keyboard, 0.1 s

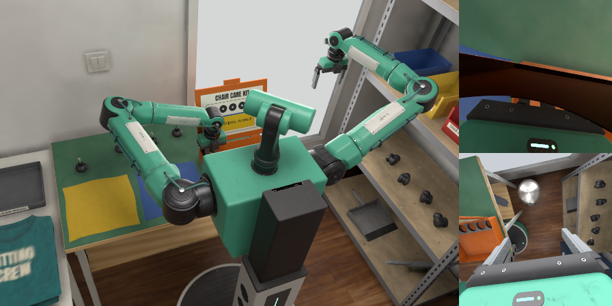R 490 978 1397, 0 100 0, 93 0 37, 110. L 29 1240 1190, 0 100 0, 93 0 37, 17. Base. Camera 2137, 6 71 70, 100 -9 0

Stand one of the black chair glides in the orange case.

L> f1 x16
